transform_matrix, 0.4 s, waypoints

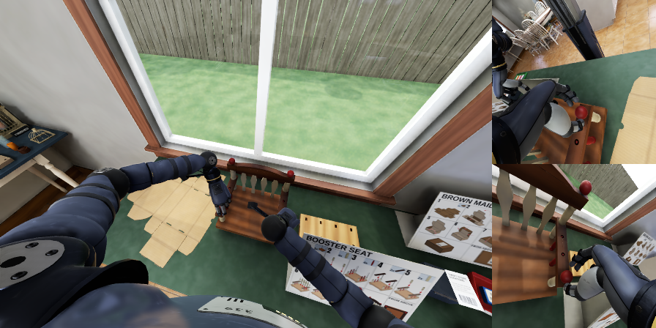R 413 -54 196, 0 0 -100, 87 -50 0, 36, tips 15 21 124, 23 73 125, 6 73 126, -10 40 65, -21 39 60. L 422 218 195, 1 0 -100, 77 64 0, 37, tips 15 -21 124, 24 -73 125, 6 -73 125, -10 -40 66, -22 -40 60. Base. Head 14 49. Camera 126 19 877, 63 16 -76, 25 -97 0
right matrix: 0.498 0.867 0.005 0.413 0.867 -0.498 -0.002 -0.054 0.001 0.005 -1.000 0.196; gripper: 0.036; thumb: 0.015 0.021 0.124; index: 0.023 0.073 0.125; middle: 0.006 0.073 0.126; ring: -0.010 0.040 0.065; little: -0.021 0.039 0.060
left matrix: -0.636 0.772 0.007 0.422 0.772 0.636 0.000 0.218 -0.004 0.005 -1.000 0.195; gripper: 0.037; thumb: 0.015 -0.021 0.124; index: 0.024 -0.073 0.125; middle: 0.006 -0.073 0.125; ring: -0.010 -0.040 0.066; little: -0.022 -0.040 0.060
base: 0.000 0.000 0.000
head: 0.251 0.861

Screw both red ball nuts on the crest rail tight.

right matrix: 0.146 0.989 0.008 0.433 0.989 -0.146 0.003 -0.042 0.004 0.007 -1.000 0.287; gripper: 0.042; thumb: 0.015 0.019 0.124; index: 0.023 0.075 0.125; middle: 0.006 0.076 0.126; ring: -0.010 0.040 0.066
left matrix: -0.864 0.503 0.004 0.427 0.503 0.864 0.002 0.217 -0.002 0.004 -1.000 0.271; gripper: 0.042; thumb: 0.015 -0.018 0.124; index: 0.024 -0.075 0.125; middle: 0.006 -0.076 0.125
head: 0.253 0.861
